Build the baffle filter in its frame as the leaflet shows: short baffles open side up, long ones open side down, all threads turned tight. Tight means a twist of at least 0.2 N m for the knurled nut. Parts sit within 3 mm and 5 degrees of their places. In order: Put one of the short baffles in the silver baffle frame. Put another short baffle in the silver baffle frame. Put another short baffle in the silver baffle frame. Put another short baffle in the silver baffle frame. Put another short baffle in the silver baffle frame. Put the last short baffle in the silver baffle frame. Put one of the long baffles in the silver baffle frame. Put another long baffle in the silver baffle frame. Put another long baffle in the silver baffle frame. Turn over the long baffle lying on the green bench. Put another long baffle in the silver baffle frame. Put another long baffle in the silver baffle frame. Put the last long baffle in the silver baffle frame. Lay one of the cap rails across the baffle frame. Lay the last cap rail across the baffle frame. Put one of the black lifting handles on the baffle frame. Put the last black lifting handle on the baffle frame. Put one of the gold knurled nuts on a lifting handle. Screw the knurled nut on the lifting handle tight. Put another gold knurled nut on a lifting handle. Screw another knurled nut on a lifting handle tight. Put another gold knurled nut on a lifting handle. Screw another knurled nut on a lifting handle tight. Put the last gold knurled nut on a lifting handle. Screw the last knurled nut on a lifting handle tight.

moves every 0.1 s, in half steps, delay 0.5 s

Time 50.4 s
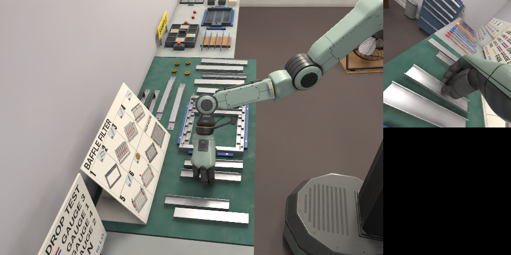C543 R506739446500600500485500401004t519545649i531568650m509568650r487548580e588664493

Ri499496498
Ri499496499r500500497
Rr500500497
R500498500r500500497
R500486500r500501497
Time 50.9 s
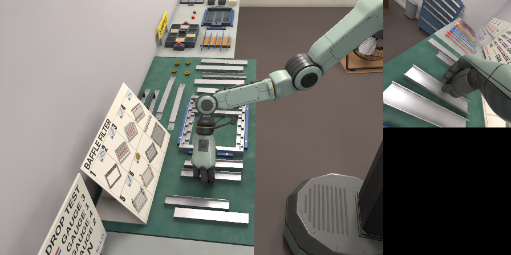C543 R506739446500600500485500401000t519548648i531565650m508565650r487549578e588664493

R500470503r500501497
R502452514
R504440532r500501497
R508440565
R510450596
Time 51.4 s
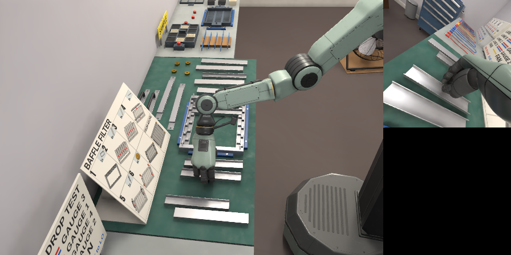C543 R506739446500600500485500401000t519548648i530565650m508565649r487549573e588664493

R512468611t500508497r500502499
R513480617
R511490619
R511498619501498498500
R513502620
